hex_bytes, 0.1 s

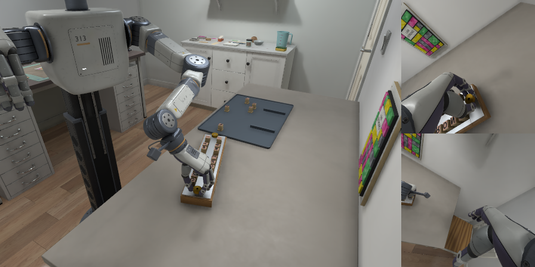R -348 172 447, 0 100 0, 73 0 -69, 96, tips 15 -12 123, 21 106 124, 4 106 125, -13 107 122, -28 104 102. L -9 519 565, 0 100 0, -98 0 22, 19, tips 15 -31 125, 24 -64 126, 6 -67 126, -10 -40 66, -22 -39 60. Base. Camera 1434, 0 50 86, 100 -1 0

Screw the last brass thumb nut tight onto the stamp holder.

8008008008008008000008008008008008008008008008008008008008008008007FB8008028017FAA7AF917FE7D77F18008167FB80080E7FF8008008008008007F3800800800
